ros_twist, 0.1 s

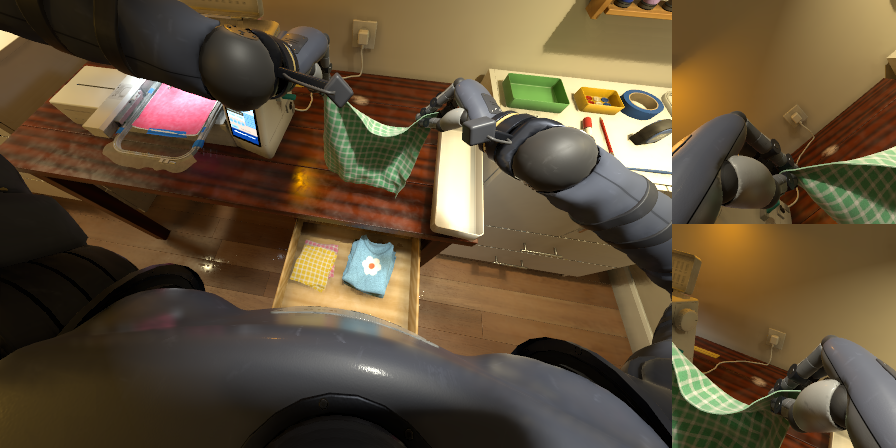R 497 -86 489, 37 51 -78, 88 8 47, 0, tips 15 44 124, 22 52 126, 6 50 126, -13 47 122, -28 49 109. L 505 112 523, 44 -7 -90, -88 15 -44, 0, tips 16 -44 124, 22 -52 126, 4 -44 124, -13 -47 122, -27 -49 109. Base. Camera 110 11 802, 41 8 -91, 19 -98 0

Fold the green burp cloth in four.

right_twist: {linear: {x: -0.010, y: 0.001, z: 0.022}, angular: {x: -0.24, y: 0.06, z: 0.10}}
right_gripper: {position: 0.000}
right_thumb: {thumb_x: 0.000, thumb_y: 0.000, thumb_z: 0.000}
right_index: {index_x: 0.000, index_y: 0.000, index_z: 0.000}
right_middle: {middle_x: 0.000, middle_y: 0.000, middle_z: 0.000}
right_ring: {ring_x: 0.000, ring_y: 0.000, ring_z: 0.000}
right_little: {little_x: 0.000, little_y: 0.000, little_z: 0.000}
left_twist: {linear: {x: -0.043, y: 0.035, z: -0.060}, angular: {x: 0.03, y: 0.01, z: -0.36}}
left_gripper: {position: 0.000}
left_thumb: {thumb_x: 0.000, thumb_y: 0.000, thumb_z: 0.000}
left_index: {index_x: 0.000, index_y: 0.000, index_z: 0.000}
left_middle: {middle_x: 0.000, middle_y: 0.000, middle_z: 0.000}
left_ring: {ring_x: 0.000, ring_y: 0.000, ring_z: 0.000}
left_little: {little_x: 0.000, little_y: 0.000, little_z: 0.000}
cmd_vel: {linear: {x: 0.000, y: 0.000}, angular: {z: 0.00}}
